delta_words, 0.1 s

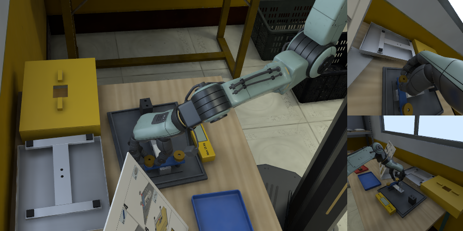R 8 875 643, 0 100 -1, -96 1 29, 21, tips 19 36 148, 31 76 149, 8 75 150, -14 51 68. Base. Camera 951, 6 74 67, 100 -8 0

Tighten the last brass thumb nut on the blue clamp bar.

R up 1 near 2 cw 14 close 15t501508498i499496499m500495498r500500500
